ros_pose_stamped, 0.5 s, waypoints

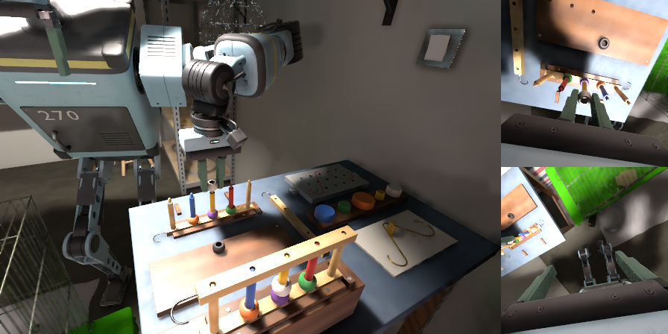R 362 47 1080, 0 0 -100, 0 -100 0, 110. L 424 355 865, 0 0 -100, 27 -96 0, 24. Base. Camera 867 341 1153, -85 19 -48, 18 98 5
right_pose: {position: {x: 0.3624, y: 0.0474, z: 1.0803}, orientation: {x: -1.000, y: 0.000, z: 0.000, w: 0.000}}
right_gripper: {position: 0.1100}
left_pose: {position: {x: 0.4241, y: 0.3551, z: 0.8651}, orientation: {x: 0.991, y: 0.136, z: 0.002, w: 0.001}}
left_gripper: {position: 0.0239}
base: {forward: 0.0000, left: 0.0000, turn_left: 0.000}

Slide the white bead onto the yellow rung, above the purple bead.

right_pose: {position: {x: 0.3624, y: 0.0473, z: 1.0802}, orientation: {x: -1.000, y: 0.000, z: 0.000, w: 0.000}}
left_pose: {position: {x: 0.4244, y: 0.3550, z: 0.8538}, orientation: {x: 0.991, y: 0.136, z: 0.002, w: 0.000}}
left_gripper: {position: 0.0209}
base: {forward: 0.0000, left: -0.0002, turn_left: 0.000}
